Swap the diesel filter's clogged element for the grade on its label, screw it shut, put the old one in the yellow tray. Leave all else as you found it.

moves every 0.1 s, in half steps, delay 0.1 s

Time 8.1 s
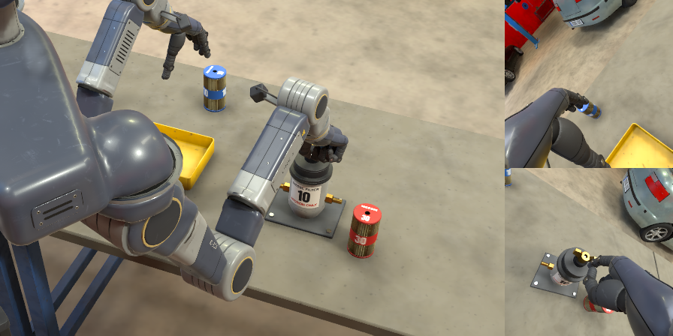C542 R537735515492599488556514581000t532578595i529610621m505541564r490538559l478537554e495717439 L473722583500600500434500425096t515512623i521394624m504394625r487393622l472396602e428721514

R510498534
R498498542
R478498540i500504499
R457498530i501505499
R446498508i502504499
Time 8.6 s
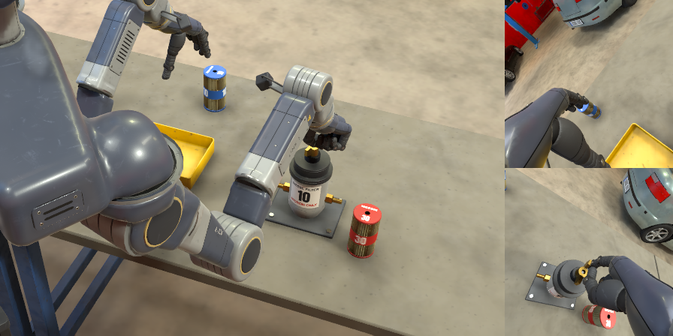C542 R538735524492599488557514581000t532578595i527608622m505541564r490538559l478537554e497712445 L473722583500600500434499425096t515512623i521394624m504394625r487393622l472396602e428721514

R446498483i502502499
R461498460i503502499
R482498446
R511500445i501498501
R534500454
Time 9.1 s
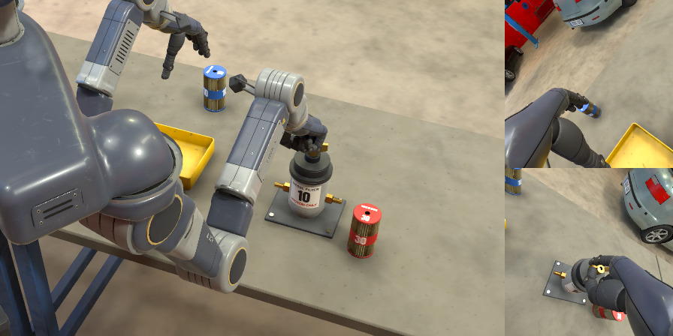C542 R527735520493599489556513581000t532578595i530617619m505541564r490538559l478537554e492717440 L473722583500600500434499425096t515512623i521394624m504394625r487393622l472396602e428721514

R548498475i498495502
R553500498i497496502
R551500522i497497501
R535498541i497499500
R504496550i497500499 L500498498
